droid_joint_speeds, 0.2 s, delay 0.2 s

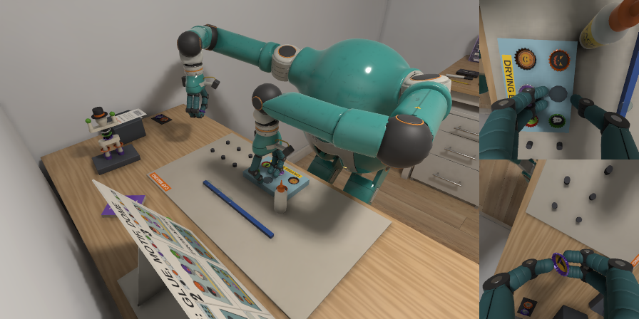R joints 100 96 -55 118 108 -98 17, 424 -321 118, -1 0 -100, 85 53 -1, 12, tips 0 -16 129, 12 13 130, -12 14 130. L joints 117 44 -74 107 -83 90 89, 434 9 45, 0 0 -100, 100 -1 0, 34, tips 0 26 145, 12 -25 147, -12 -25 147. Torso joints 383. Base. Camera 880 442 557, -51 -63 -59, -75 66 -5

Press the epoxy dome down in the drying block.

[0.00, 0.00, 0.00, 0.00, 0.00, 0.00, 0.00, 0.91, 0.000, 0.000, 0.000, 0.000, 0.000, 0.000, 0.000, 0.000, 0.000, -0.04, -0.02, 0.09, -0.12, 0.39, 0.11, -0.08, 0.73, 0.000, 0.000, 0.000, 0.000, 0.000, 0.000, 0.000, 0.000, 0.000, 0.000, 0.000, 0.000, 0.00]
